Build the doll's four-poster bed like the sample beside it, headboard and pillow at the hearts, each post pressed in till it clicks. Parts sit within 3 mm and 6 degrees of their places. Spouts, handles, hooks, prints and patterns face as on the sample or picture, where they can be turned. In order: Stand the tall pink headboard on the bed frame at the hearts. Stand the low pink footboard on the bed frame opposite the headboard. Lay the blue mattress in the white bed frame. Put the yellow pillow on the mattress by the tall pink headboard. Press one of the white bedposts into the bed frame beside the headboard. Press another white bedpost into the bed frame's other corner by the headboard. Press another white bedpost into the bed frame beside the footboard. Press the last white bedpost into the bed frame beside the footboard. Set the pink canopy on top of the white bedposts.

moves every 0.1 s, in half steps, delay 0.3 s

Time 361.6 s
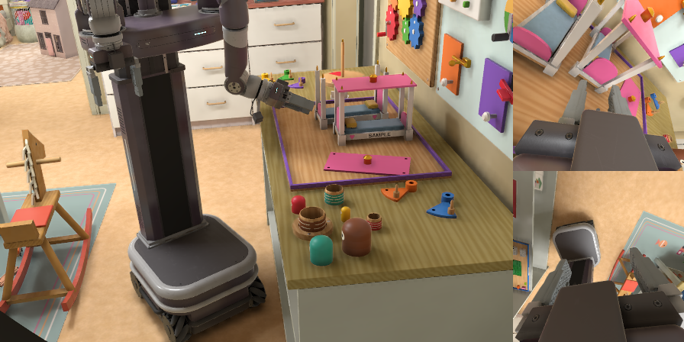C527 R411604571500600501415500447094e402484599 L535639622591540488516439422036e484548619

L510496433443500515500
L512496432446500520500
L514496428449502528500
L517498425453502534500
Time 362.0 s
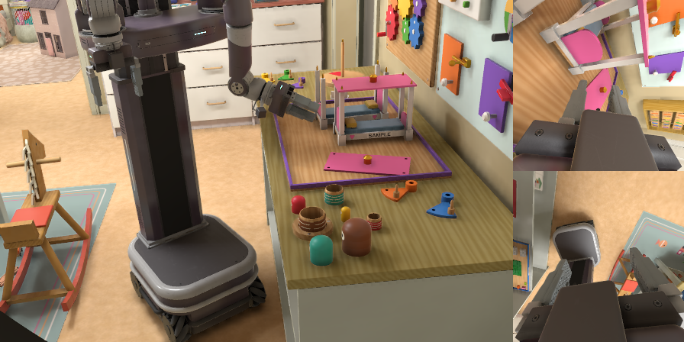C527 R411604571500600501415500447094e402484599 L537638608588539472523414455036e487547620

L521500427460500541500
L524502428468498548500
L528506436476496553500
L531508443483494558500
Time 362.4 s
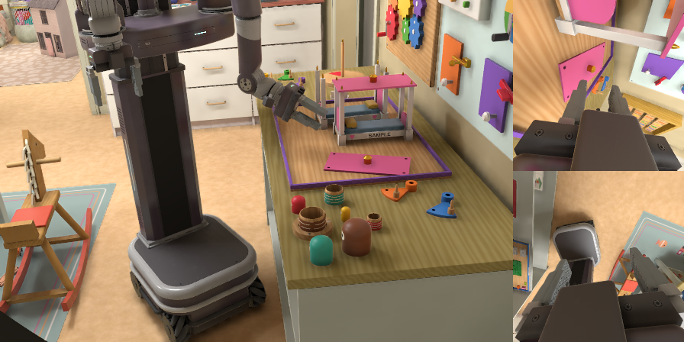C527 R411604571500600501415500447094e402484599 L541638591577547458545412485036e494542622

L536510454489490558500
L540512466496488558500
L542514477502486558500
L543514488506482558500
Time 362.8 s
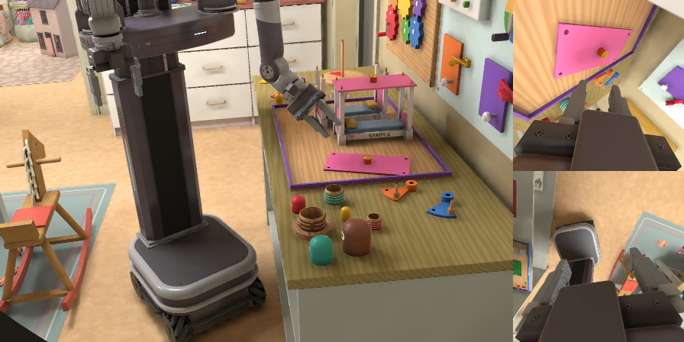C527 R411604571500600501415500447094e402484599 L547641578557568454577436499036e504535625

L543512494510480555500
L541514498511480551500
L543518499512480547500
L543520499511484538500
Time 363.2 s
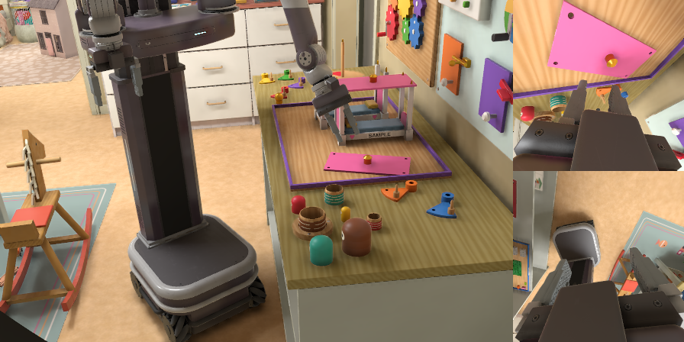C527 R411604571500600501415500447094e402484599 L557644574530588463595472509036e516535627

L536526500508488524500
L523528502504494512500
L508526501502498505500
L500518500
